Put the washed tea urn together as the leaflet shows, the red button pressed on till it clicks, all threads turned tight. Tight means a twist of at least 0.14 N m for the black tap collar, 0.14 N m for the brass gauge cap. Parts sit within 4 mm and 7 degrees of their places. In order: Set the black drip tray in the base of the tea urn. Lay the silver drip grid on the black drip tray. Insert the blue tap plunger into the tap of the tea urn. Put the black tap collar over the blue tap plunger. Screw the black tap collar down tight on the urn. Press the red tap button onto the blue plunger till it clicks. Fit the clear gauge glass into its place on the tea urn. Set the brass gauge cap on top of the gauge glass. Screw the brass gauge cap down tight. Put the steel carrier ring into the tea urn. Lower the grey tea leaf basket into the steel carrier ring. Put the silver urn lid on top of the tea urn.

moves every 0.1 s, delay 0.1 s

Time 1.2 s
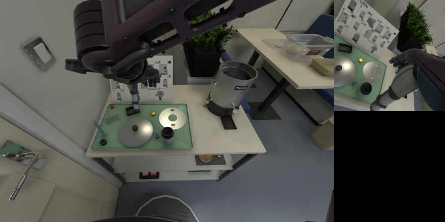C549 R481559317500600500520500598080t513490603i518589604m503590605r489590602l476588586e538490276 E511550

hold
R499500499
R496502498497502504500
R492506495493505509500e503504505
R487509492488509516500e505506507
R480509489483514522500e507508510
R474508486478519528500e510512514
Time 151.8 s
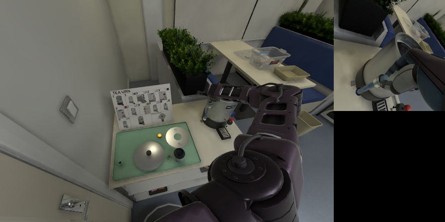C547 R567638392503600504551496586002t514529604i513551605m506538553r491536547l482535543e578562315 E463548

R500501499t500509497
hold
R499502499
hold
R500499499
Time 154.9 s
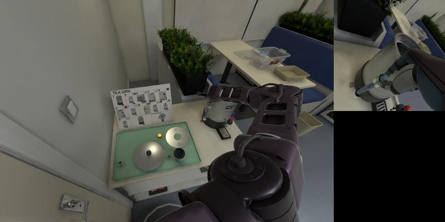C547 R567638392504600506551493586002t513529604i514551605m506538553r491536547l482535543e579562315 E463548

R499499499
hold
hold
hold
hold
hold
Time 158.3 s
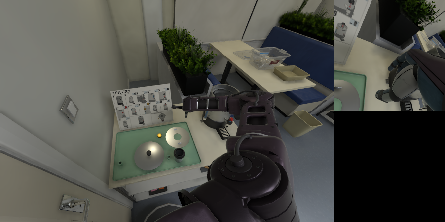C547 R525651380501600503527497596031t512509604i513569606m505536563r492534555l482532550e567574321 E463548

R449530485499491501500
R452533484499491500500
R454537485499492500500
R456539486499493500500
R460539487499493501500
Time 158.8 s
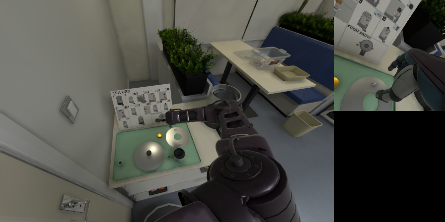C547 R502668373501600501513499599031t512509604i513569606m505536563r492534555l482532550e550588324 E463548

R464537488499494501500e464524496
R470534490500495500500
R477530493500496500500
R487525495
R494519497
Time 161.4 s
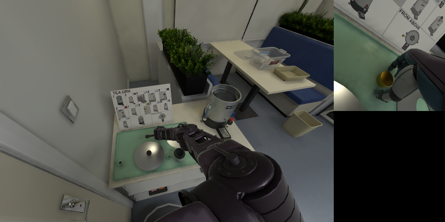C547 R486698371500600500504500600027t512512605i513567606m505536563r492534555l482532550e519607313 E463548

Rt500504500i500495500
Rt500504500i500494500
Rt500504500i500494500
Rt500504500i500494500
Rt500504500i500494500
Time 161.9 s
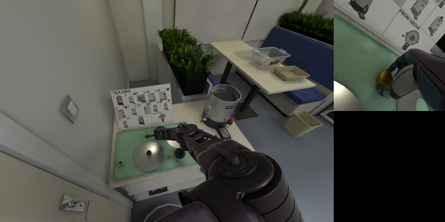C547 R486698371500600500504500600017t513518605i513559606m505536563r492534555l482532550e519607313 E463548

Rt500501499i500497499
Rt501506499i501493498m500500499r500500499l500500499
Rt501511498i501489497m500500497r500500497l501500498
hold
R500497498t501512497i501489497m500500497r500500498l501500498
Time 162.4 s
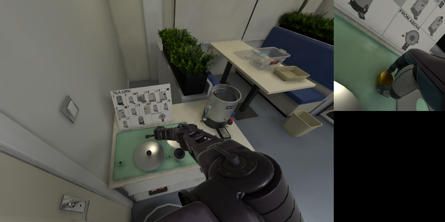C547 R486698371500600500504500600015t513519605i513557605m505536561r492534553l482532549e519607313 E463548

R500493499m500500497r500500498l500500498
R501489500r500500498l500500498
R501486500t500510498m500500497r500500498l500500498
R500488499
Rm500500497r500500498l500501498
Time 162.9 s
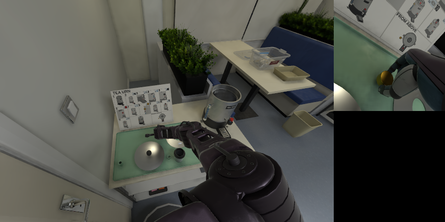C547 R486694371500600500504500600015t513519604i512557605m505537556r492534550l482533546e525604316 E463548

hold
hold
R501490499t501511498m500501499r500501499l500501499
R504479500500501500500e519486512
R512469503500503500500e529479516
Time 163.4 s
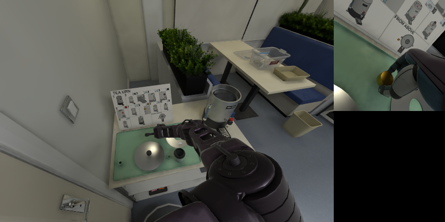C547 R487691371500600500505500600015t512519604i512557605m505537554r492534548l482534544e529602318 E463548

R520465504499504500500e534476515
R528460506499506500500m500500499r499501499l500501499e539474512
R534458508500507500500e541472509
R537459510500508500500e538472507
R540459510499509500500
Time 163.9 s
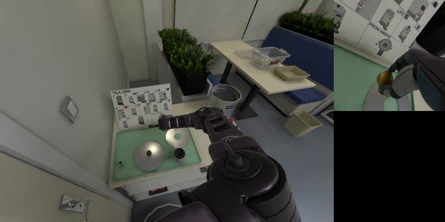C547 R499673374500600500514500599015t512519604i512557605m505537553r491535547l482535543e547589324 E463548

R541462510499509500500
R543463511500509500500
R544466511500509500500
R546468511499510500500
R547471512499510499500
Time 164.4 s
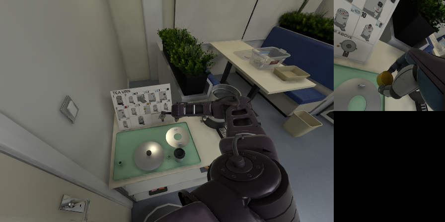C547 R517656379499600500527500596015t512519604i512557605m505537552r491535547l482535543e560578323 E463548

R547473512500510499500
R548473512500511500500
R548472512500511500500
R548473512500510500500
R547473512500510500500
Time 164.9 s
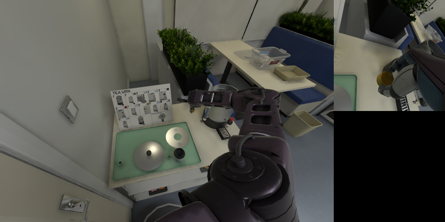C547 R544641386499600499546501589015t512519604i512557605m505537552r491535547l482535543e574566318 E463548

R543475511500510500500
R539477510500509500500
R535482509500508499500
R529489507500506499500t500511498r500501500
R518500504500504500500
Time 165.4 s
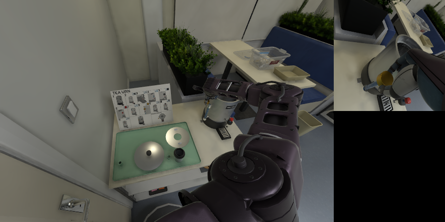C547 R564631392499600499559501581015t512519604i512557605m505537552r491535547l482535543e578561316 E463548

R509508502500502500500
R502508500
hold
R499500499
hold
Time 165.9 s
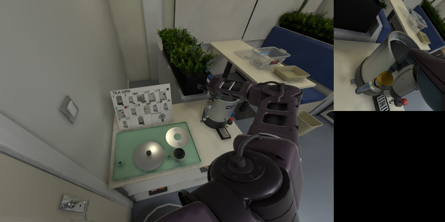C547 R567633393499600499561501579015t512519605i512557605m505537552r491536547l482535543e578562316 E463548

hold
R499500499
R499502499501500499500
R499504499
R499504499
R500504499
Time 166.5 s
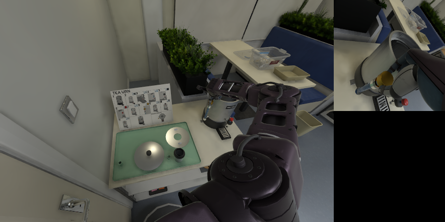C547 R567634393500600500561500579015t512519605i512557605m505537552r491536547l482535543e577563316 E463548

R499504499
R499504499
R499504499
R499503499
R499503498
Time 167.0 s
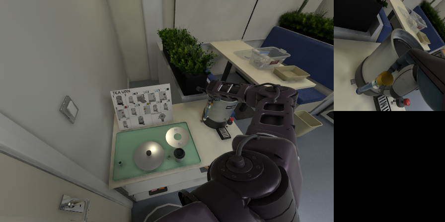C547 R567637393500600500561500579015t512519605i512557605m505537552r491536547l482535543e577564317 E463548

R500502498
R500503499
R499502499
R499503499
R499502499
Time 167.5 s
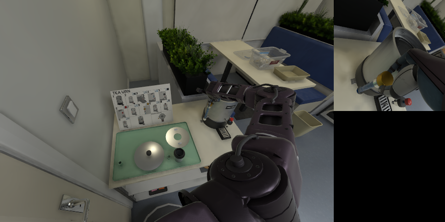C547 R567638393500600500561500579015t512519605i512557605m505537552r491536547l482535543e576565317 E463548

R499502499
hold
hold
R499500499500506500500
R499500499500512500500e492501506
R499500499500517500500
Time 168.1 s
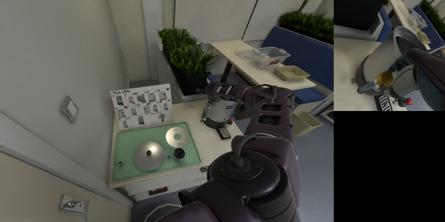C547 R567639393500600500565500576015t511519604i512557605m505537552r491536547l482535543e575565318 E463548

R500499499500519499500
R500500498500520499500
R500500498500521500500
R499500499500520500500
R499500499500519500500
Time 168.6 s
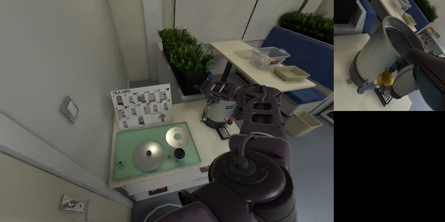C547 R568639393500600500584500554015t511519604i513557605m505537552r491536547l482535543e570568321 E463548

R499499498500512500500
R499499498500506500500t503512497i501490498
hold
hold
R500500499
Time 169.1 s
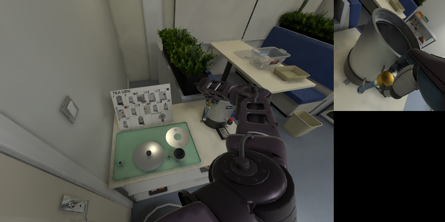C547 R567639392500600499593500538015t512520604i512557605m505537552r491536547l482535543e566569323 E463548

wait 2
Rt501506499i501495499
Rt500501500i500501500
Rt500498500i500502500
Rt500496500i500504500
Rt500490500i500511500m500499502r500500501l500500501
Ri500509500m500500505r500500503l501497503
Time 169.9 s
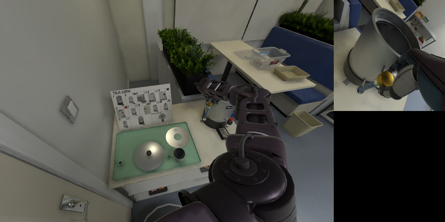C547 R568639393500600499592500538019t512517604i512560605m505537552r491536547l482535543e566570323 E463548

Rt500496500m500500506r500499504l500499503
Rt501500500m500500505r500498506l500499505
Rm500500505
Rr500499503l501499503
Rl501499502
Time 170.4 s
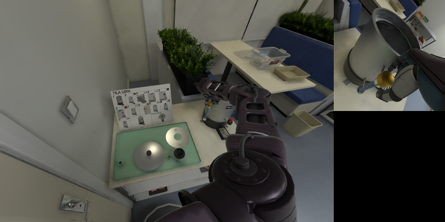C547 R568639393500600499592500538029t512510604i512568606m505537561r491534554l482533548e566570323 E463548

Ri501501499m500500501r500500501
Rl500500501
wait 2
R495499490500496500500i500503500
R490499481500493500500
R486500479500491500500i500501501
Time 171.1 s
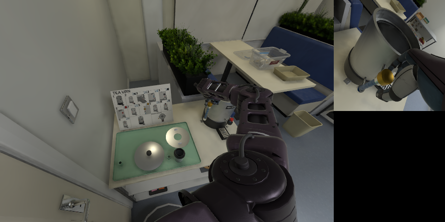C548 R566639389500600500591500542030t513510604i513569605m505537562r491534555l482533550e569568321 E463548

R485499484500490501500i500499501
R484499491499490501500
R484500497499490501500i501494500
R484500503499490501500i502492500
R485500508500489501500i503490500
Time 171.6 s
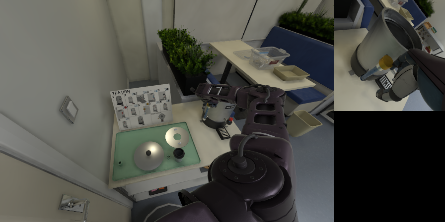C547 R560639385500600499584501555032t513510604i510574605m505537562r491534555l482533550e572567320 E463548

R487500514500488501500i504490500
R490500519501488501500i504492500
R500502519500489500500
R510503511500489500500i501506501
R517500502500490501500i500507501
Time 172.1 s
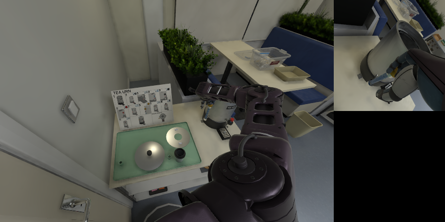C548 R560640390499600499573501569026t513511604i515561605m505537562r491534555l482533550e574567318 E463548

R517498495500490501500i499507501
R516497490500491500500i498507501
R515498486500492499500i497504500
R509499483500495499500i496497500
R502499483i497493500
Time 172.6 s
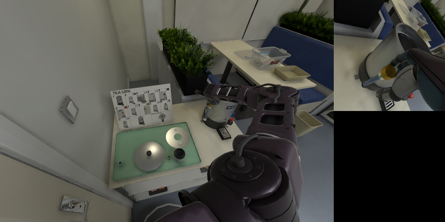C548 R566639387499600499561501579033t513511604i514576606m505537562r491534555l482533550e578563315 E463548

R494499485i498491500
R488499490i500491499
R485500495i501490499
R483500501i502491500
R482500507
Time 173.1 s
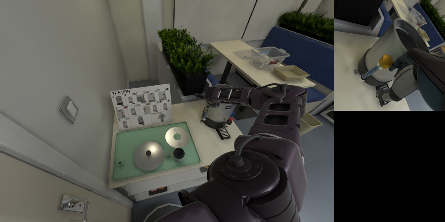C547 R562639383500600499562501578028t513510604i511565605m505537562r491534555l482533550e579562315 E463548

R484501513i502498500
R492502515i501503500
R500502515i501506501
R507502512i501509501
R512501509i500512501
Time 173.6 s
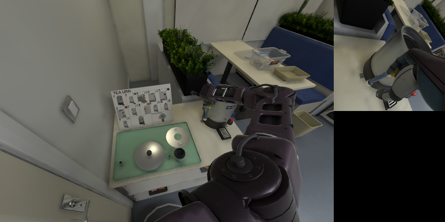C547 R560639389499600499561501579024t513511604i514558604m505537562r491534555l482533550e577565318 E463548

R516501504i499514501
R518501498i499515501
R517501491i498513500
R512499486i497505500
R503498485i498499500
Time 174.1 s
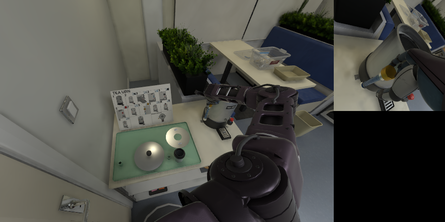C548 R565640388499600499561502579033t513511604i514576605m505537562r491534555l482533550e578563315 E463548

R496498486i498496500
R491500489i499494500
R488500492i500491500
R485500497i501489501
R482499502i503488501
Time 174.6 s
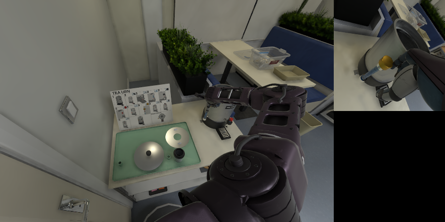C547 R563640383500600499562501578033t513510604i510576605m505537562r491534555l482533550e579562314 E463548

R482500508i503487501
R482501514i503490500
R491502518i502499500
R501502516i501504500
R510500511i500506500
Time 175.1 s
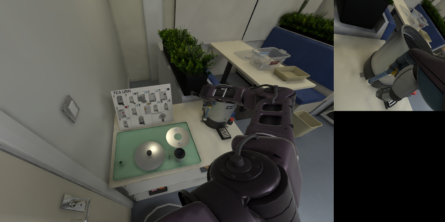C548 R560640388499600498561502579024t513511605i514558605m505537562r491534555l482533550e577565317 E463548

R514500506i500509501
R516500500i499512501
R516500495i499513501
R517500489i496515501
R517500485i494515500
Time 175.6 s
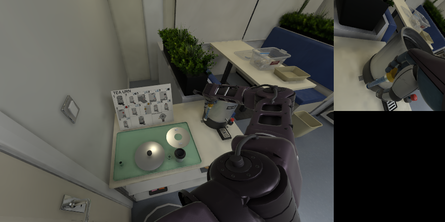C548 R564640389499600499560502580031t513511604i518572606m505537562r491534555l482533550e579564315 E463548

R510500482i493504499
R498498484i496496500
R489499489i499494500
R486500494i501493500
R485500499i503491500
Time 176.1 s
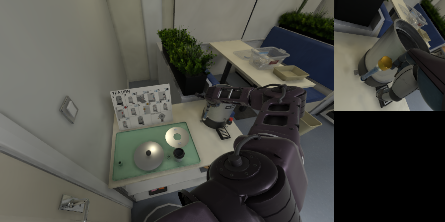C547 R564640384500600499562501579033t513510604i510576605m505537562r491534555l482533550e580562314 E463548

R483500504i503490501
R482500510i503490501
R484501516i503494500
R493501519i503502500
R503502515i502506501
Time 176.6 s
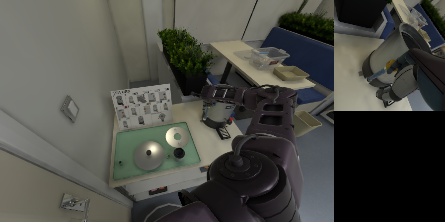C547 R560640388500600499562501579025t513511604i514560605m505537562r491534555l482533550e577565317 E463548

R511500509i500507501
R514499503i500508501
R515499498i498508500
R516499494i497509500
R514499493i496506499
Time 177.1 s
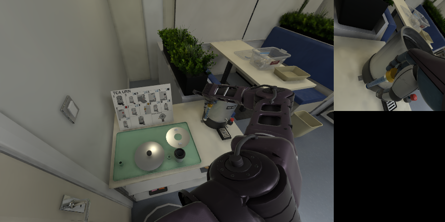C548 R564640389499600499561502579031t513511604i516573606m505537562r491534555l482533550e578565316 E463548

Ri496499499
R501498496i497496500
Ri498496500
Ri499495500
R499500498i500493500
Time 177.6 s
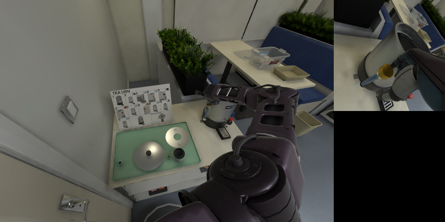C548 R565640389500600499561501579032t513510604i511574605m505537562r491534555l482533550e578564316 E463548

R500500495i501492500
R500499492i501492501
R500499491i501491501
R499499492i502490500
R497500492i502489500
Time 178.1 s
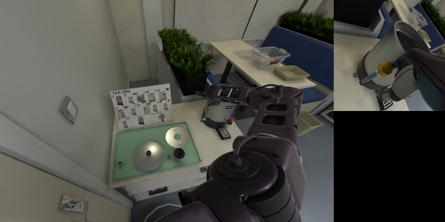C548 R566640386500600499561501579031t513510604i511572605m505537562r491534555l482533550e579563314 E463548

R495500493i502489500
R494499493
R492499494i503490499
R491499496
R490499497
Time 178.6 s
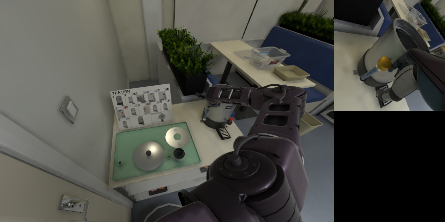C547 R565640384500600499562501579027t513510604i512564605m505537562r491534555l482533550e579562314 E463548

R490500499
R490500501i502500501
R491501502i502503501
R492501502i501506501
R492501504i501508501
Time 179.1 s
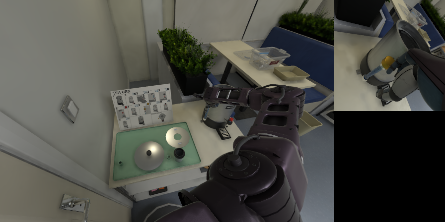C547 R562640384500600499562501579025t513511604i514560605m505537562r491534555l482533550e579563315 E463548

R493501505i501509501
R494501506i501510501
R496501507i500511501
R498501508i500512500
R499501508i500513500
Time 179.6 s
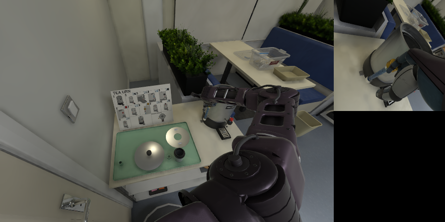C547 R559640386499600499561501579026t513511604i514561605m505537562r491534555l482533550e578564317 E463548

R501500508i499514500e495500505
R503500508i499515499
R505500507i498515499
R506500506i498515499
R506500503
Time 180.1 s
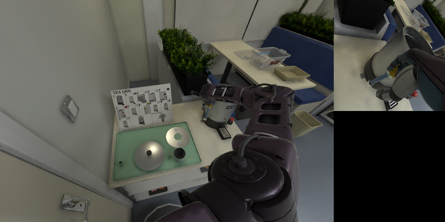C547 R559640389499600499561502579029t513511604i514568605m505537562r491534555l482533550e576564318 E463548

Ri497512499
hold
Ri496513499
hold
R503496500500500499500t500504500i499500500
R499489501500499499500t501509499i500493499m500500498r500500498l500500498
R499487503500495498500t500501500i499500500m500500501r500500501l501500500
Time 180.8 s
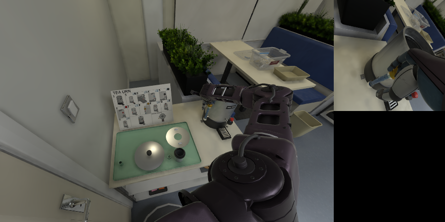C547 R559639389499600498560502580026t513512604i513566605m505537562r491534555l482533550e576564318 E463548

R501491502499488497500m500500501r500500501
R505496502499483496500l500500501
R507498502499482495500i500501500
R508499502499482495500
R508500502499481495500
